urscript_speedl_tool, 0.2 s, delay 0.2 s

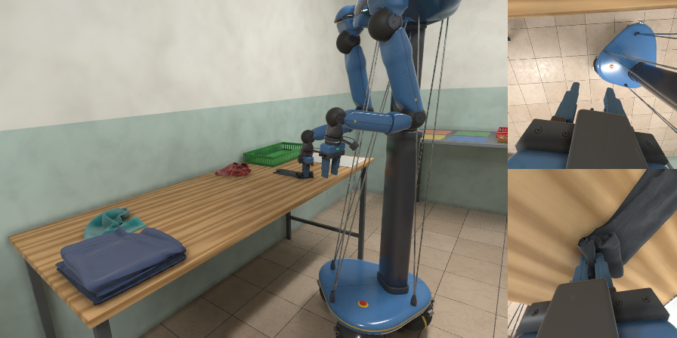R 264 482 1644, -4 98 21, -15 -22 96, 14. L 285 344 1176, -7 99 11, 81 -1 59, 45. Base. Camera 505, -1 26 97, 100 5 0

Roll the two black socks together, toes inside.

speedl(in_tool([-0.001, 0.010, 0.001, 0.05, -0.01, 0.00]), a=5) # right
rq_move(239) # right
speedl(in_tool([0.000, 0.000, 0.000, 0.00, 0.00, 0.00]), a=5) # left
rq_move(132) # left
set_base([0.000, 0.000, 0.00])
